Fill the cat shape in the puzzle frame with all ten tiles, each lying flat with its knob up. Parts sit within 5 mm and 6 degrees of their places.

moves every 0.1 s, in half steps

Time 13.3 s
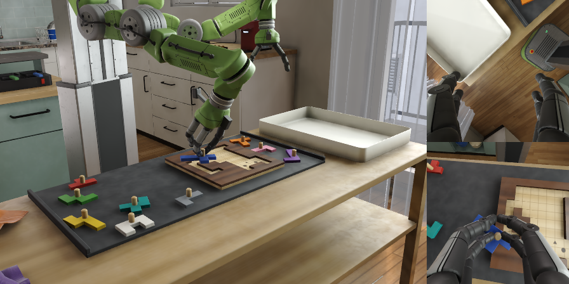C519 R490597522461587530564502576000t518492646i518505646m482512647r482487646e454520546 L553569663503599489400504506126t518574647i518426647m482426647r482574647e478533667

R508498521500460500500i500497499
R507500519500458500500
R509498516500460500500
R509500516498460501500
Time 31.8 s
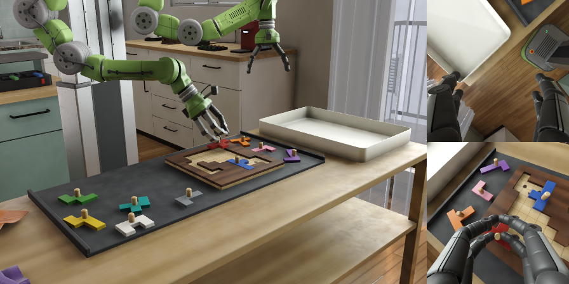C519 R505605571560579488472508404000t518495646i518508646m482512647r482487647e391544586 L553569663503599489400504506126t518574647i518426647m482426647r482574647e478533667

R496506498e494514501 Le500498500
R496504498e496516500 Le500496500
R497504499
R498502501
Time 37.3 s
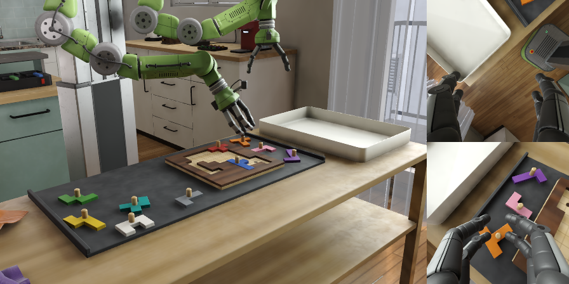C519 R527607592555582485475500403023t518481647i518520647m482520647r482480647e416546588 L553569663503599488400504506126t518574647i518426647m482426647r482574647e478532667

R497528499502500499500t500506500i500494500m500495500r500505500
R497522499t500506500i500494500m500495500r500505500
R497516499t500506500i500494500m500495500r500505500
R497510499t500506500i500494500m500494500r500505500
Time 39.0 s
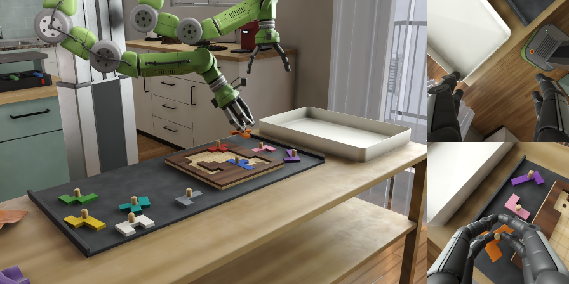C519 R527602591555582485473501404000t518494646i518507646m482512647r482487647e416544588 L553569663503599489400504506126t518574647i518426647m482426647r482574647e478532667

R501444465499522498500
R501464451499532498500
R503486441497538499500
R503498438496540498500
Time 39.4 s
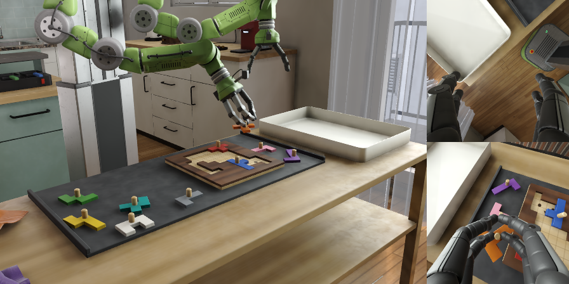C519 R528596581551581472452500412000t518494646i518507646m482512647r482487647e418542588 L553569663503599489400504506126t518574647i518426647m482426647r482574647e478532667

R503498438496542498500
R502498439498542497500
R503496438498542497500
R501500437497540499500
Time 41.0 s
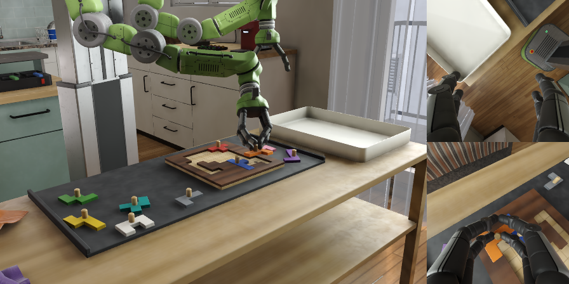C519 R530602537505577436401498490000t518495646i518508646m482512647r482487647e451536582 L553569663503599489400504506126t518574647i518426647m482426647r482574647e478532667

R496522498i500496499
R497510499
hold
R498500501
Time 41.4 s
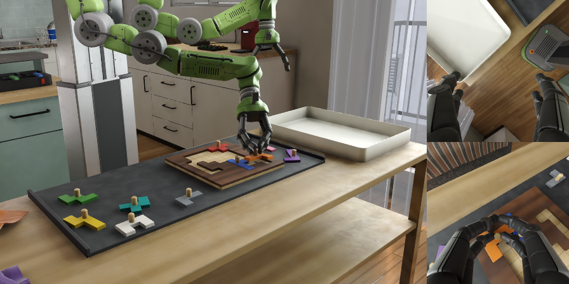C519 R530604537505577436401499490000t518494646i518507646m482512647r482487647e451537582 L553569663503599489400504506126t518574647i518426647m482426647r482574647e478532667

hold
hold
R497498499
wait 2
R496502500503500501500
R496504500
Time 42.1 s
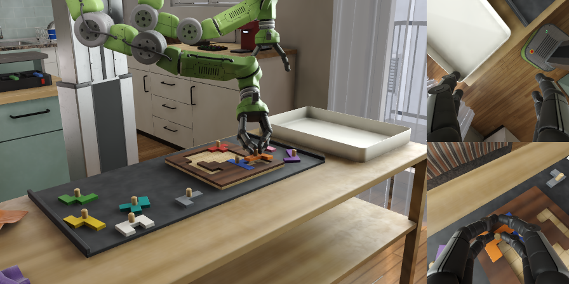C519 R530605538505577436401499490000t518494646i518507646m482512647r482487647e451537582 L553569663503599489400504506126t518574647i518426647m482426647r482574647e478532667

R496504500503502501500
R497504499
R497504499
hold
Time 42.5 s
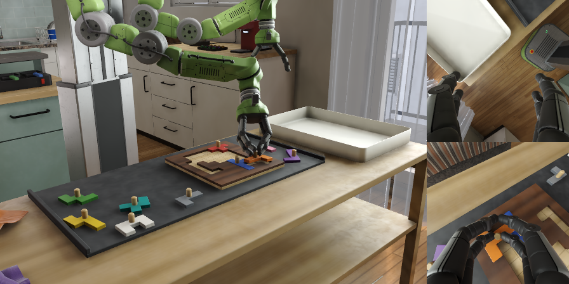C519 R530606538505578437400498491000t518494646i518507646m482512647r482487647e452537582 L553569663503599489400504506126t518574647i518426647m482426647r482574647e478532667

R497502502
R498502504
R498504504503500501500
R497504499506500499500
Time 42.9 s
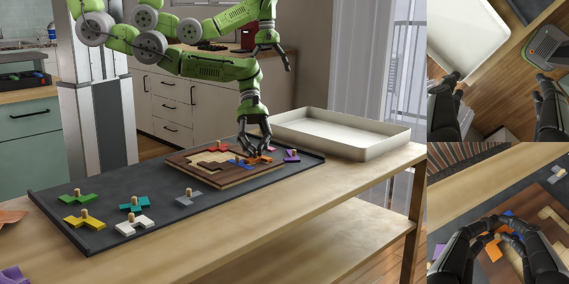C519 R530607538504578438400498491000t518494646i518507646m482512647r482487647e452537582 L553569663503599489400504506126t518574647i518426647m482426647r482574647e478532667

R498506497509500499500
R498506497509500499500
R498506497509500499500
R498504497508500498500
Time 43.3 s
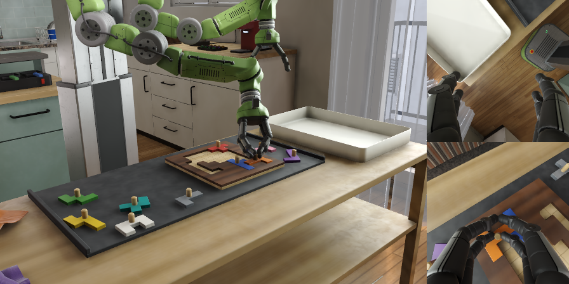C519 R530608538505582442400499491000t518494646i518507646m482512647r482487647e452537581 L553569663503599489400504506126t518574647i518426647m482426647r482574647e478532667

R498502497
hold
hold
hold
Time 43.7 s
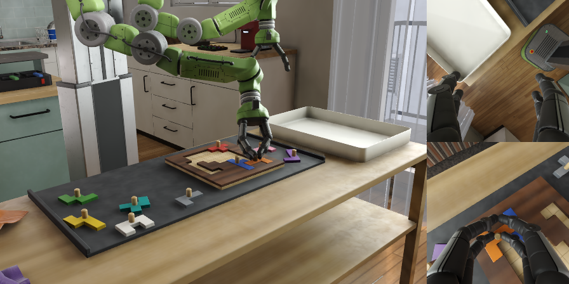C519 R530609537505583444400500491000t518494646i518507646m482512647r482487647e452537580 L553569663503599489400504506126t518574647i518426647m482426647r482574647e478532667

Rt500501499i500498499m500495498r500505498
R497500499t500493500i500505500m500502499r500499499
Rt500485500i500514500m500509499r500491499
R497496499t500483501i500516501m500511500r500489500
R497484499m500510500
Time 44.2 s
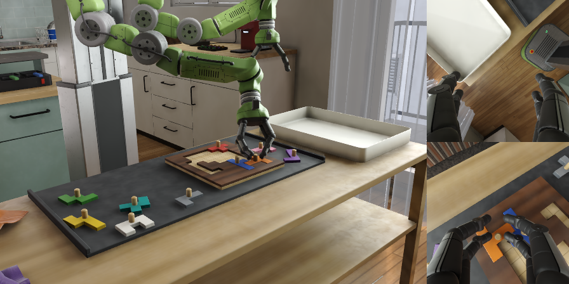C519 R530609537505583444400500491025t518479647i518520647m482520647r482479646e452537580 L553569663503599489400504506126t518574647i518426647m482426647r482574647e478532667

R496472498
R490458490500504500500m500502500
R478450478500510500500
R460462459500522500500
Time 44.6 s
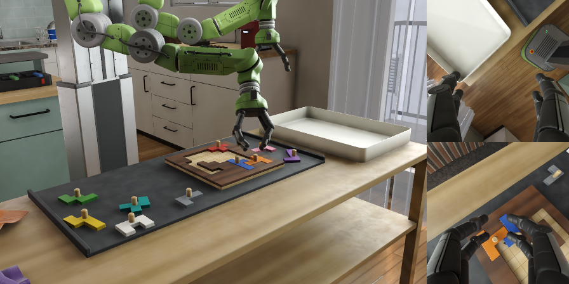C519 R528601535504583444400500493032t518476647i518524647m482524647r482476647e450536580 L553569663503599489400504506126t518574647i518426647m482426647r482574647e478532667

R443480441500532500500
R433492428498538501500
R427498422498540501500e493494467
R426498420498542501500e493492465
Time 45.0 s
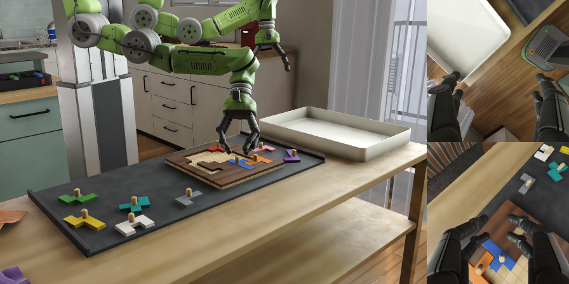C519 R513599520488583445402500521032t518476647i518524647m482524647r482476647e447535574 L553569663503599489400504506126t518574647i518426647m482426647r482574647e478532667

R424498421500542500500e495494464
R424500421498542501500e498496460
R426498420498542501500e499492459
R428498424498540501500e503490457
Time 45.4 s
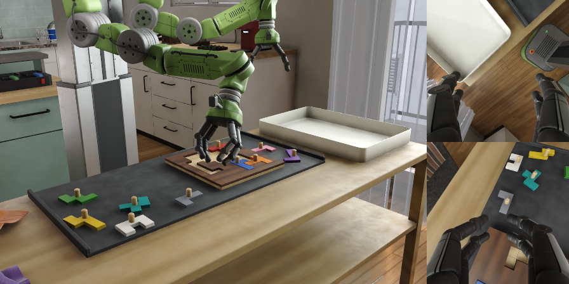C519 R498599504472582450413500549032t518476647i518524647m482524647r482476647e446534567 L553569663503599489400504506126t518574647i518426647m482426647r482574647e478532667

R431498429500538500500
R438500437500534500500
R445502444498530501500
R458508455498524501500
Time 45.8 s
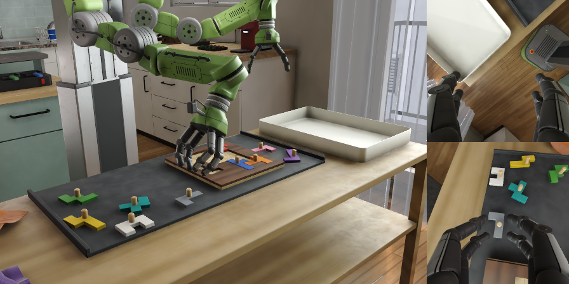C519 R486600491461582458427500568032t518476647i518524647m482524647r482476647e446532558 L553569663503599489400504506126t518574647i518426647m482426647r482574647e478532667

R467516466498518501500
R479520480500510500500
R488520491500504500500
R496512498
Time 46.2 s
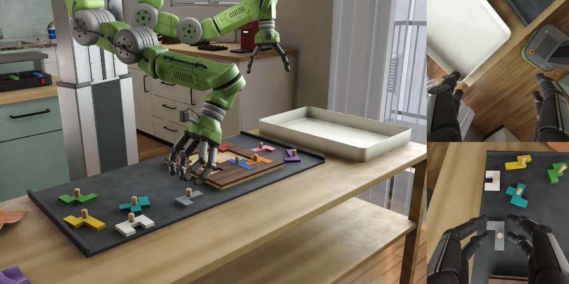C519 R482604487458582461431500573032t518476647i518524647m482524647r482476647e447532554 L553569663503599489400504506126t518574647i518426647m482426647r482574647e478532667

hold
hold
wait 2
R497510502t500504500i500497500m500497500r500503500
R495522503500502500500t500506500i500494500m500495500r500505500
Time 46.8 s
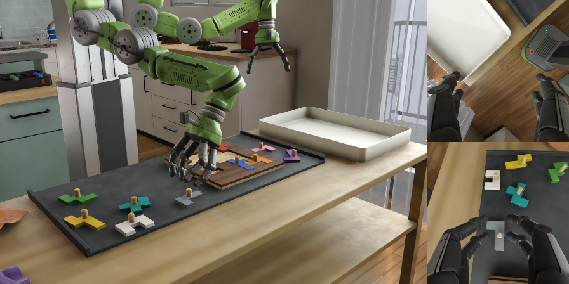C519 R482605487458582461431500573031t518477647i518523647m482523647r482476647e447533554 L553569663503599489400504506126t518574647i518426647m482426647r482574647e478532667

R494530506t500506500m500495500r500505500
R495528503t500506500i500494500m500495500r500505500
R495524503t500506500i500494500m500495500r500505500
R497516502t500506500i500494500m500495500r500505500
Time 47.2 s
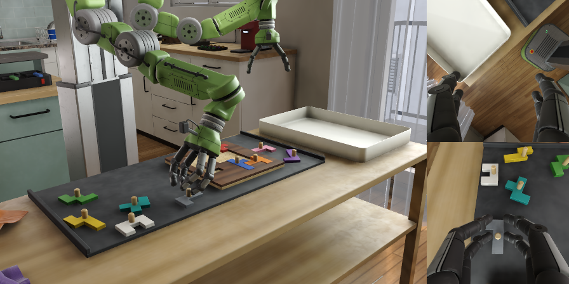C519 R482610488458582461432499573016t518485647i518516647m482517647r482483647e447535554 L553569663503599489400504506126t518574647i518426647m482426647r482574647e478532667

R498508501499500498500t500506500i500494500m500494500r500505500
Rt500506500i500494500m500494500r500505500
Rt500506500i500494500m500494500r500505500
Rt500506500i500494500m500499500r500501500
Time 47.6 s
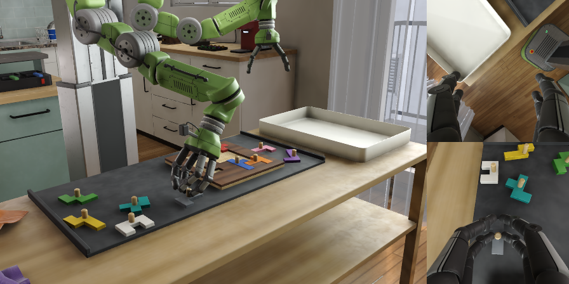C519 R482612488458582461432500573001t518492647i518509647m482513648r482487647e447535554 L553569663503599489400504506126t518574647i518426647m482426647r482574647e478532667

Rt500502499i500497499m500496499r500503499
Rt500503498i500495497m500493497r500507497
hold
hold
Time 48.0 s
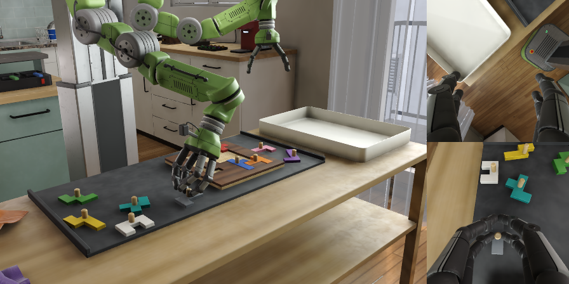C519 R482612488458582461432500573000t518494646i518507646m482512647r482487647e447535554 L553569663503599489400504506126t518574647i518426647m482426647r482574647e478532667

hold
R498486501t500502499
R498472501
R498456501
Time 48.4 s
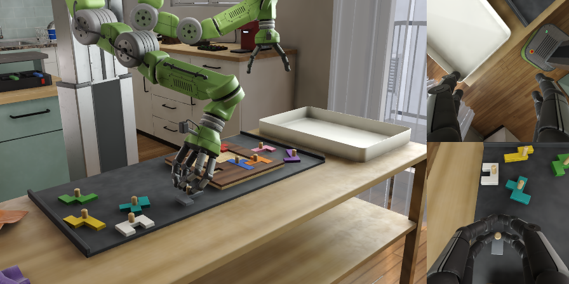C519 R482609488458582461432500573000t518494646i518507646m482512647r482487647e447535554 L553569663503599489400504506126t518574647i518426647m482426647r482574647e478531667

R498446504500498500500
R501438509500490500500
R502442515502480499500
R504462523501470497500
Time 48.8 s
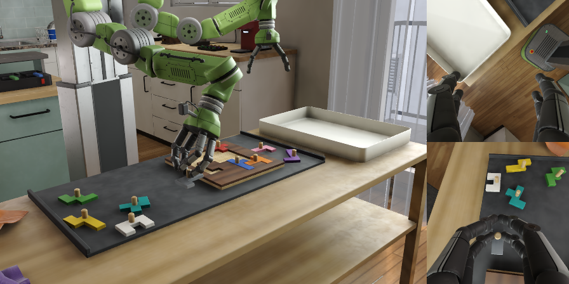C519 R483598489462582458427501568000t518494646i518507646m482512647r482487647e443533558 L553569663503599489400504506126t518574647i518426647m482426647r482574647e478531667

R505486529501464497500
R506500531499462498500
R508500530501462497500
R506500531501462497500
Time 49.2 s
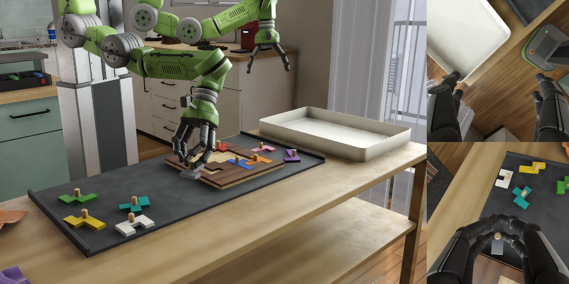C519 R485596495476583450412502547000t518494646i518507646m482512647r482487647e434537566 L553569663503599489400504506126t518574647i518426647m482426647r482574647e478531667

R506500531501462497500e456508532 Le502502499
R506500531501462497500
R508498530502462496500
R508500530502460496500
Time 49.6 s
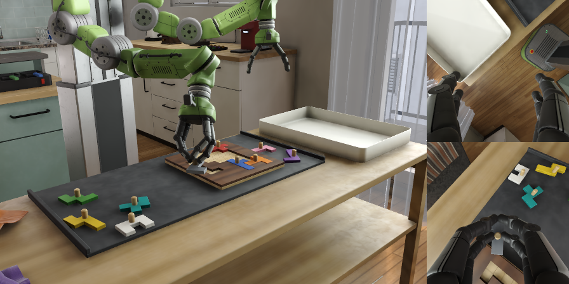C519 R487596501489584446403503525000t518494646i518507646m482512647r482487647e425539572 L553569663503599489400504506126t518574647i518426647m482426647r482574647e478532667

R508498530502460496500
R506500531502462496500
R508500530502462496500
R508500530502462496500
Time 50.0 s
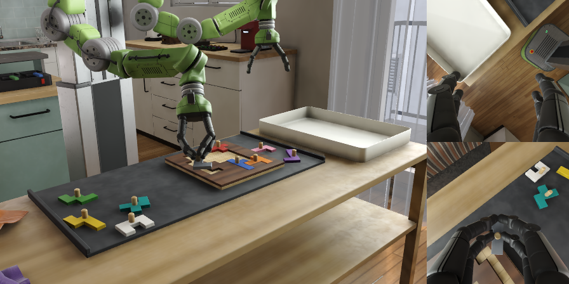C519 R489596508508585448400506494000t518494646i518507646m482512647r482487647e416541577 L553569663503599489400504506126t518574647i518426647m482426647r482574647e478532667

R508498530502460496500
R508500530503460498500
R508500530503462498500
R508500530503462498500
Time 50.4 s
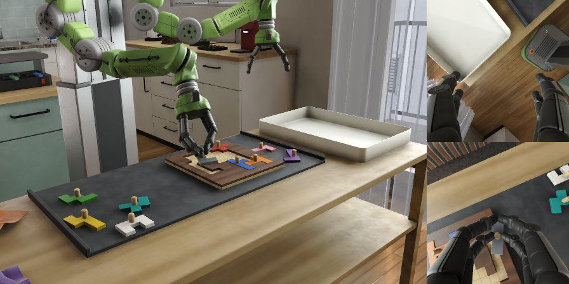C519 R492596514523586454406508467000t518494646i518507646m482512647r482487647e410541580 L553569663503599489400504506126t518574647i518426647m482426647r482574647e478532667

R508500530503462498500
R508500530503464498500
R507500528502466499500
R505506525502470499500
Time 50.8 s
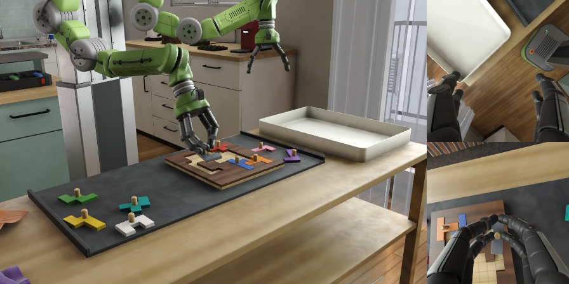C519 R495597520535586463418509444000t518494646i518507646m482512647r482487647e406541582 L553569663503599489400504506126t518574647i518426647m482426647r482574647e478532667

R505514520502474499500
R504528514502482499500
R501536509503488501500
R498532504
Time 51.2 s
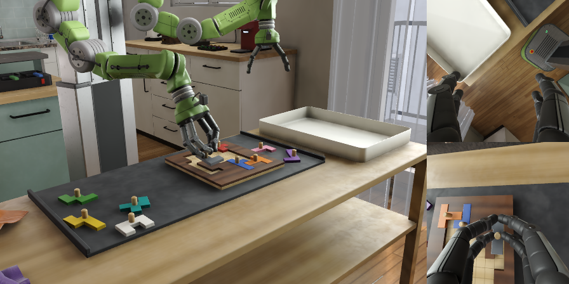C519 R496601524539586469426510434000t518494646i518507646m482512647r482487647e405543583 L553569663503599489400504506126t518574647i518426647m482426647r482574647e478532667

R498522501
hold
R498504501
hold
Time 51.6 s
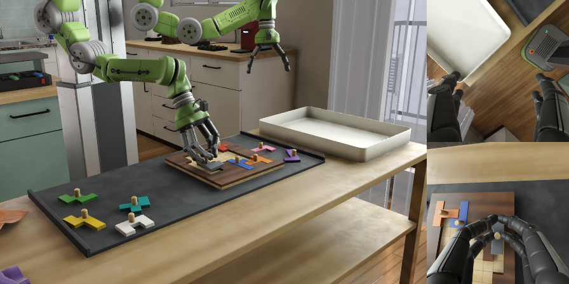C519 R496605524540587470427510433000t518494646i518507646m482512647r482487647e405543583 L553569663503599489400504506126t518574647i518426647m482426647r482574647e478532667

hold
hold
R497502502498498497500
R497506502
R497508502498498497500
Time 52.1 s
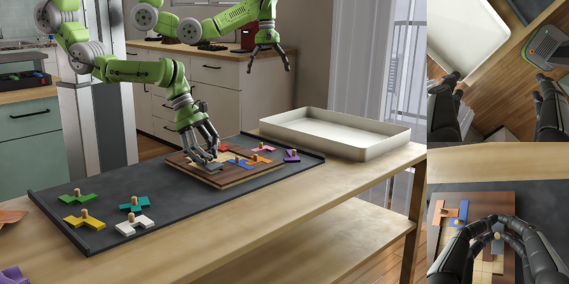C519 R496606524541586470427511432000t518494646i518507646m482512647r482487647e404544583 L553569663503599489400504506126t518574647i518426647m482426647r482574647e478532667

R497504499
R497504499
R497504499
R499504498
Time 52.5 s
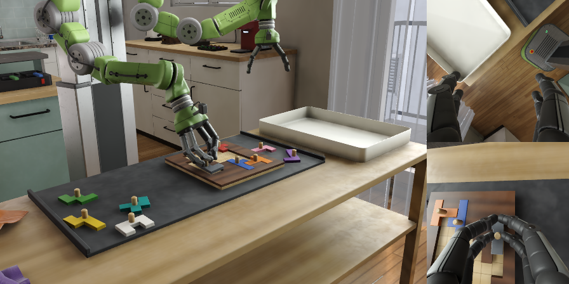C519 R496607524542586469428511432000t518494646i518507646m482512647r482487647e404544583 L553569663503599489400504506126t518574647i518426647m482426647r482574647e478532667

R498502497
R499502498496500500500
R497504502491500501500
R499506505487500501500
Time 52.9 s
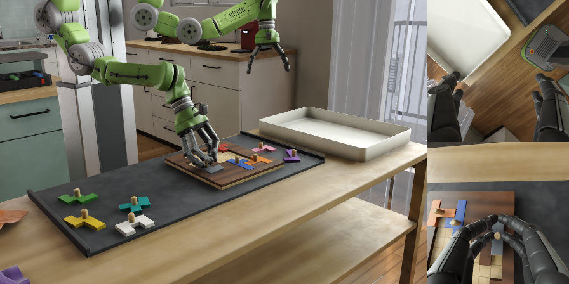C519 R496608524541584466428508431000t518494646i518507646m482512647r482487647e404545583 L553569663503599489400504506126t518574647i518426647m482426647r482574647e478532667

R500506507487500501500
R500504507487500501500
R500502504488500500500
R499502503493500500500
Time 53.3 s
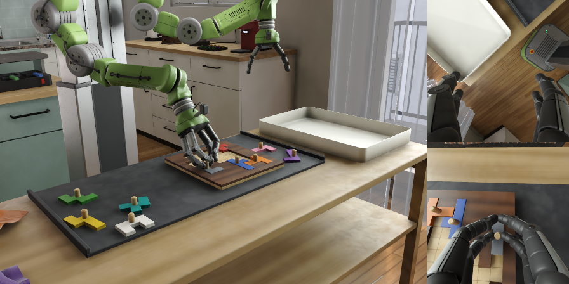C519 R496609525541581459428501431000t518494646i518507646m482512647r482487647e402546585 L553569663503599489400504506126t518574647i518426647m482426647r482574647e478532667

Rt500502499i500497499
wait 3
Rr500506498
R498500501t500497499i500501499m500498498r500502498
Rt500489500i500510500m500506499r500495499
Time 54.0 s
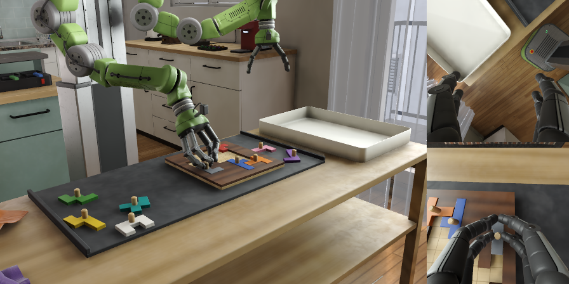C519 R496609525541581458428501431000t518493646i518507646m482512647r482487647e402546585 L553569663503599489400504506126t518574647i518426647m482426647r482574647e478532667

R498498501t500483501i500516501m500511500r500490500
R497486499i500515501m500512500r500489500
R496474498t500492500m500508500r500492500
R492460491500502500500r500497500
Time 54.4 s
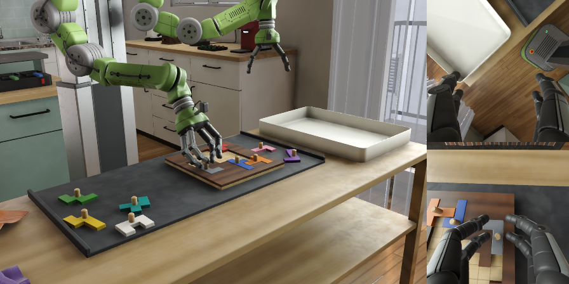C519 R496607525541581458428501431029t518477647i518522647m482523646r482477646e402545585 L553569663503599489400504506126t518574647i518426647m482426647r482574647e478532667

R486454480500506500500m500501500
R473462458498510501500
R461478433498516501500
R460492410501520502500
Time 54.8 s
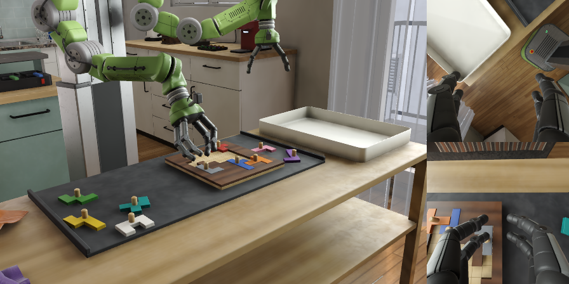C519 R491599516538581455423501436031t518476646i518524647m482524646r482476646e402544585 L553569663503599489400504506126t518574647i518426647m482426647r482574647e478532667

R464496398501522502500
R459498397500522500500
R448498403498522501500
R433498412498522501500
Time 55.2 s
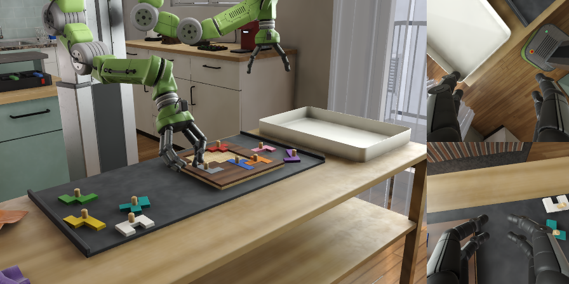C519 R483599496531582451415501448031t518476646i518524647m482524646r482476646e407544579 L553569663503599489400504506126t518574647i518426647m482426647r482574647e478532667

R425498419498522501500
R426500416500524500500
R434498411501524502500
R442498409499522503500
